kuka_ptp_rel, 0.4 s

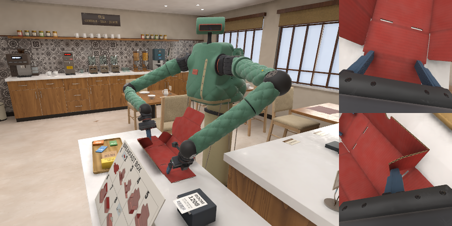R joints 57 39 -85 115 -125 54 37, 646 25 918, 20 50 -84, 68 -69 -25, 0. L joints 88 57 -126 94 -51 47 -96, 693 351 868, -14 -53 -83, -97 26 0, 100. Torso joints 836. Base. Camera 1375 1090 1499, -62 -73 -29, -76 65 0

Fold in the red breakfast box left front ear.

R: PTP_REL {A1 1.58, A2 3.32, A3 -0.63, A4 3.03, A5 2.72, A6 -8.10, A7 -14.07}
R: GRIP(27.0)
L: PTP_REL {A1 -0.13, A2 -0.08, A3 0.02, A4 -0.12, A5 0.04, A6 -0.06, A7 -0.09}
L: GRIP(100.0)
SET_torso({t1 1.3})
